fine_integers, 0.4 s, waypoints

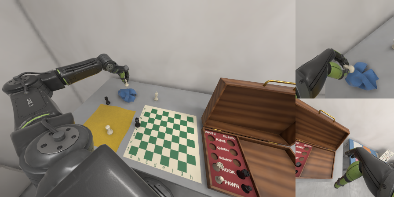R 411 -394 351, 0 0 -100, 100 0 0, 96, tips 15 -12 123, 21 106 124, 4 106 125, -13 107 122, -28 104 102. L 471 541 149, 10 4 -99, -94 -31 -11, 6, tips 14 -35 124, 24 -57 125, 6 -55 125, -10 -43 57, -22 -42 51. Base. Head 37 43. Camera 86 51 538, 58 44 -68, 60 -80 0
41070,-39444,35073,-22201,-22205,17,9600,1493,-1202,12307,2112,10563,12424,394,10632,12533,-1255,10667,12163,-2815,10435,10223,47066,54088,14866,-24659,17855,-856,617,1441,-3501,12447,2411,-5732,12540,622,-5504,12512,-998,-4252,5655,-2195,-4193,5099,0,0,0,6478,7519

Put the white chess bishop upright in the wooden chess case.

41091,-39476,35055,-22197,-22201,2,9600,1492,-1200,12307,2112,10562,12425,393,10631,12533,-1256,10666,12164,-2815,10434,10224,45604,37795,15196,-21773,21607,-1032,0,1541,-4201,12247,2270,-5166,12357,596,-5301,12449,-972,-4228,5693,-2162,-4196,5082,-1,-11,-3,6476,7519
